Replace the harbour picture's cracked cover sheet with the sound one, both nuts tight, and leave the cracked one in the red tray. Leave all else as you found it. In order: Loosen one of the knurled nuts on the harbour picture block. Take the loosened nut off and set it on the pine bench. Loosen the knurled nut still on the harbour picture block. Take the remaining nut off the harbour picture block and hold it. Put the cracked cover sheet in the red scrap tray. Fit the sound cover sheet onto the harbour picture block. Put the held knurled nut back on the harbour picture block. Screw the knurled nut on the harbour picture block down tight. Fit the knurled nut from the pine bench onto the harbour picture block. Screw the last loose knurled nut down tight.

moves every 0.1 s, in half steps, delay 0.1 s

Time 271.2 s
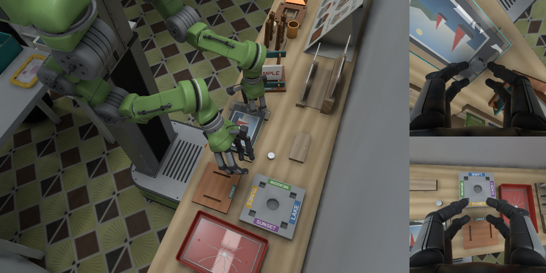C560 R508699341545582465457485411032t519476647i518523647m482524647r482477647e415682385 L522734417504600503451500587032t519524647i518476646m482476647r482524646e465680469

L487498513500386498500
L484500510500386500500
L483500506500384500500e497484503
L482498504500384500500e497494503
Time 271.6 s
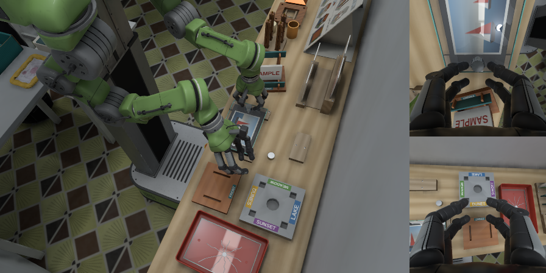C560 R508699341545582464457485411032t519476647i518523647m482524647r482477647e415682385 L519734419502600505402500522032t519524647i518476646m482476647r482524646e464677470

L482500500498386500500e497500503
L483500498498386500500t500495500i500503500m500504500r500496500e499502502
L484500493500384500500t500494500i500504500m500505500r500495500e500500500
L486498493500398500500t500494499i500504500m500505500e500496500
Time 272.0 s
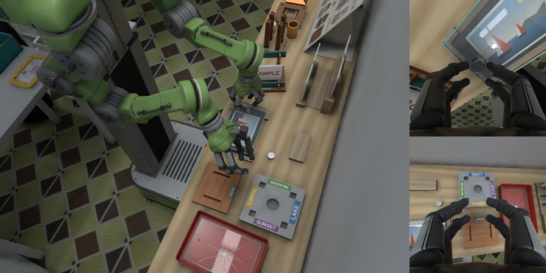C560 R508699341545582464457485411032t519476647i518523647m482524647r482477647e415682385 L516734418497600504419500442026t519520647i518478646m482479647r482521646e463677470

L491498496500440500500t500496499i500504500m500505500r500495500e500494500
Lt500499499i500504500r500497500e500496500
L500500500t500493498i500508498m500509497r500492497
Lt500483493i500522491m500522490r500479490
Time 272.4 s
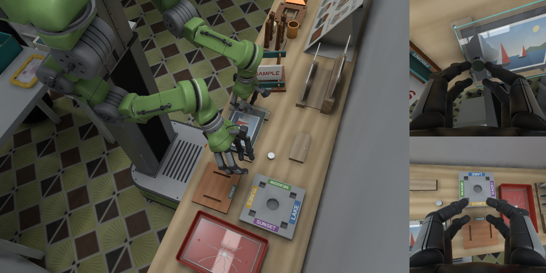C560 R508699341545582465457485411032t519476647i518523647m482524647r482477647e414681385 L515734418496600503437500423022t519519647i518481646m482485646r482515646e463676470

L500500502500516500500t500475488i500531483m500530483r500470483
L506498507500560500500t500478490i500528486m500520489r500480489
L512498509500600500500t499480491i500526488m500514493r500486493
L516498509500618500500t499482493i500524490m500512495r500488495
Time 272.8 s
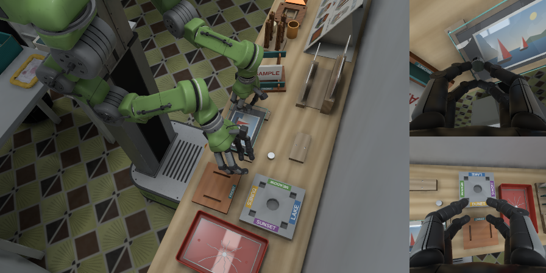C560 R508699341545582465457485411032t519476647i518523647m482524647r482477647e414681385 L516734419498600505412500453018t519517646i518483646m482495641r482506641e463678470

L517498504500622500500t500483494i500522491m500510496r500489496
Re500498500 L516498500500622500500t500484494i500521491m500509496r500491496e505528495
Re500496500 L516498496500622500500t500485495i500519493m500507497r500493497e505530495
L515498494500622500500t500489496i500515495m500504499r500496499
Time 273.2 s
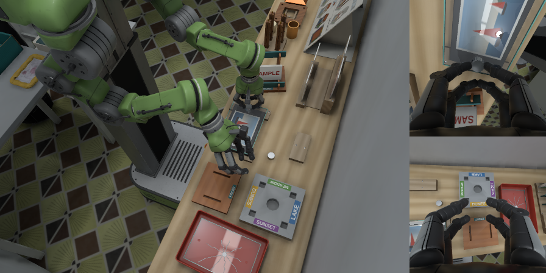C560 R508699341545582465457485411032t519476647i518523647m482524647r482477647e414681385 L520734419502600505408500538019t518517646i518482646m482494642r482506642e464683469

L514498491500622500500t500491497i500512496m500501500r500499500
L509500488500622500500t500493498i500509497m500498501r500502501
L507500484500622498500t500495498i500506498m500496501r500504501
L502500483500622498500t500496499i500505499m500495502r500506502
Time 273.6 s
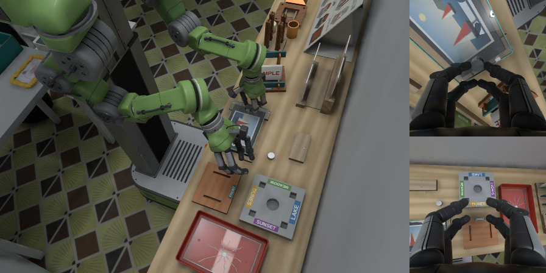C560 R508699341545582465457485411032t519476647i518523647m482524647r482477647e414681385 L523734416505600501471500596020t518517647i518481647m482492644r482508643e466687468

L498498482500622500500t500497499i500504499m500494502r500506502
L494500483500622500500m500496501r500504501
L490500484500622500500m500498500r500501500
L487500487500622500500t500495498i499506497m500501499r500499499
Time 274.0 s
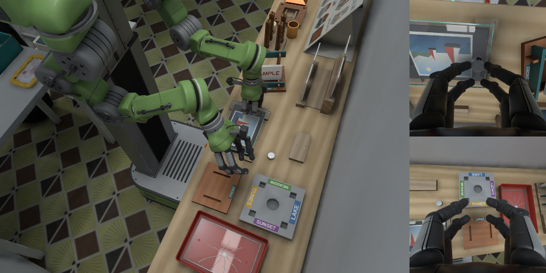C560 R508699341545582465457485411032t519476647i518523647m482524647r482477647e414681385 L522734412504600497556500583021t519518647i518481647m482487645r482513645e467691467

L483500490500622500500t500493498i499509497m500505499r500495499
L482498494500622500500t500491497i499511496m500506498r500494498
L481498496500622500500t500489496i499514495m500509497r500492497
L482500500500622498500t500490496i499512496m500504498r500496498
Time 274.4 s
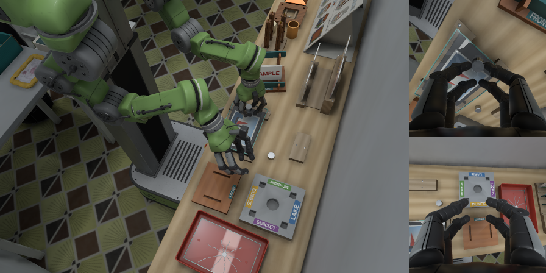C560 R508699341545582465457485411032t519476647i518523647m482524647r482477647e414681385 L519734410500600495600500508020t519518647i518482646m482493643r482508643e467693466

L481500505500622498500t500492497i499510497m500499500r500500501
L482498510500622500500t500494498i499508498m500497501r500502501
Re502506500 L484500512502622500500i499507498m500497501r500503501e499496502
L487500515502622500500t500494498i499506498e495490505
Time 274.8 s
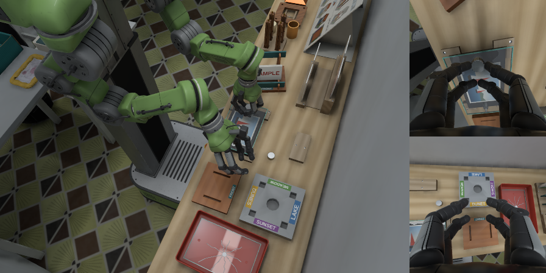C560 R508699341545582465457485411032t519476647i518523647m482524647r482477647e414681385 L515734411497600496569500428021t519518647i518481646m482491644r482509644e466694467

L490498517500608500500t500496499i499504499e497492505
L494500512500566500500t500499500i500501500m500501500r500499500
L497500505500526500500t500501500i500499500m500501500
Lt500501500i500498500m500499500r500500499
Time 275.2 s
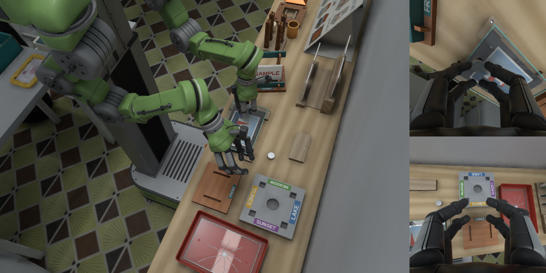C560 R508699341545582465457485411032t519476647i518523647m482524647r482477647e414681385 L514734413495600499524500403023t519519647i518481647m482491644r482509644e466693467

Lt500502500i500498500m500498500r500502500
L499500502500500500500t500502500i500497500m500497500r500503500
Lt500505499i500495500m500491501r500510501
Lt500503499i500497500m500489502r500511502
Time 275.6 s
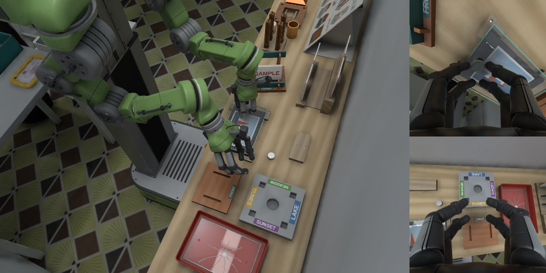C560 R508699341545582465457485411032t519476647i518523647m482524647r482477647e414681385 L514734414495600499523500403029t519522647i518477647m482487644r482513644e466693467

L498498500i500499500m500490502r500510502
L500498498500484500500r500506502
L502498491500440500500m500497501
L506498488500400500500m500498501r500502501
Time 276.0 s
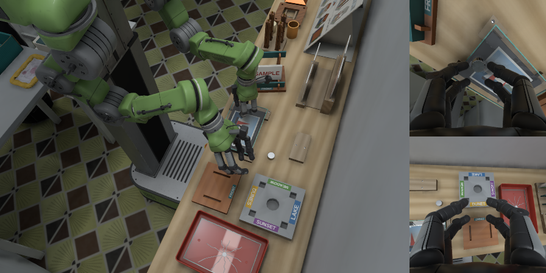C560 R508699341545582465457485411032t519476647i518523647m482524647r482477647e414681385 L514734413495600498540500409032t519524646i518476647m482478646r482523646e466693467

L509498488500382500500
L512500491500378500500m500499500
L515500493500376498500
L516498496500378498500
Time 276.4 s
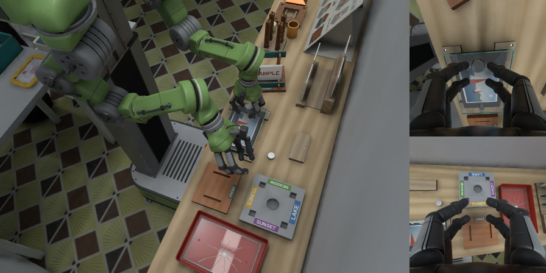C560 R508699341545582465457485411032t519476647i518523647m482524647r482477647e414681385 L517734410499600495596500473032t519524646i518476647m482476647r482524647e466690467

L516498500500378500500e500492500
L517498504498378500500e500496500
L516500509500378498500
L513500513500378500500
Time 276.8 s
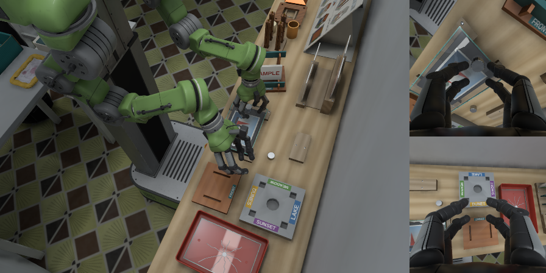C560 R508699341545582465457485411032t519476647i518523647m482524647r482477647e414681385 L521734411503600496582500558032t519524646i518476647m482476647r482524647e466688467

L507498515500378500500
L506498517500378500500
L502498518500378500500
L498498519500376498500
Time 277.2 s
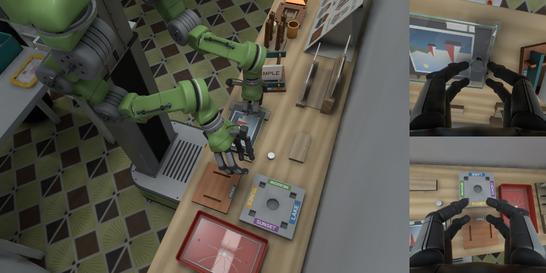C560 R508699341545582465457485411032t519476647i518523647m482524647r482477647e414681385 L523734414505600500506500600032t519524646i518476647m482476647r482524647e466683468

L496498519500378498500
L491500516500378500500
L487500515500378500500e495484505
Re504510499 L484500512500378500500
